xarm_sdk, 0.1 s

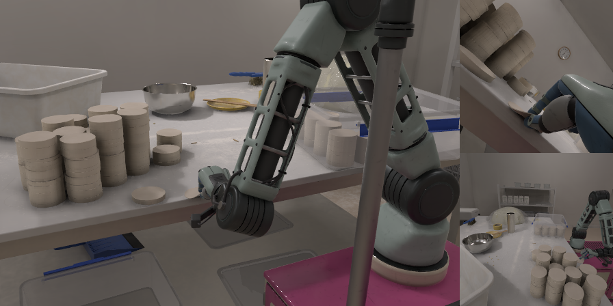R 446 378 13, 72 -7 -69, 69 0 72, 0, tips 13 34 105, 14 45 106, 5 36 63, -8 34 56, -18 33 50. Camera -353 680 421, 85 -39 -35, -41 -91 1
arm.set_servo_cartesian([446.3, 378.1, 13.0, 133.5, 3.1, 87.1])
arm.set_gripper_position(0)
arm.move_thumb(12.9, 33.7, 105.2)
arm.move_index(14.0, 45.4, 106.0)
arm.move_middle(5.2, 36.5, 62.6)
arm.move_ring(-8.4, 33.9, 55.9)
arm.move_little(-17.9, 32.7, 50.4)

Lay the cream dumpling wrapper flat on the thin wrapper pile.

arm.set_servo_cartesian([450.6, 377.8, 24.7, 135.6, 2.7, 87.7])
arm.move_thumb(12.9, 40.7, 104.1)
arm.move_index(14.2, 39.4, 104.9)
arm.move_middle(5.2, 36.5, 62.9)
arm.move_ring(-8.2, 33.9, 56.3)
arm.move_little(-17.5, 32.8, 50.7)
